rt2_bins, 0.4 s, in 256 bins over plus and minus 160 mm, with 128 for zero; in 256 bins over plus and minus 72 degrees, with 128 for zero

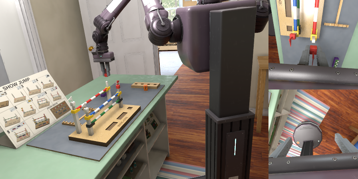R 420 -136 1099, 0 0 -100, 0 -100 0, 110. L 316 484 1048, 0 0 -100, 55 84 0, 17. Base. Camera -910 472 1379, 93 -10 -34, -15 -98 -11

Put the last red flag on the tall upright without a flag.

0 128 128 128 128 128 128 0 127 128 124 128 128 128 233 128 128 128
